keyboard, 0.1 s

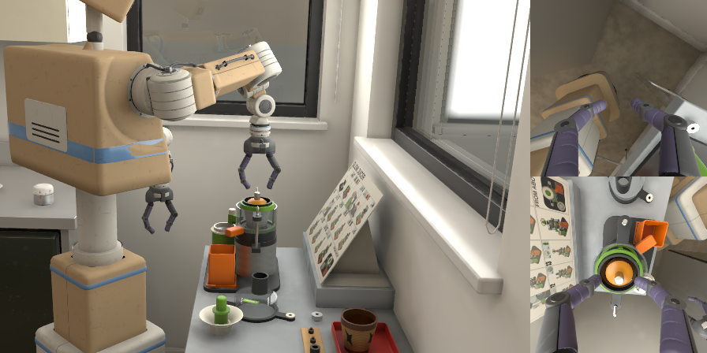R -2 475 1696, 1 100 1, -100 1 -8, 48, tips 0 -33 146, 0 31 147. L -326 693 1881, 0 100 -1, 87 0 50, 35, tips 0 26 146, 0 -26 146. Base. Camera 1525, 1 26 97, 100 -4 0

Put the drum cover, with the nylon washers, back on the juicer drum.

R> d6 r2 s22 q5 z10
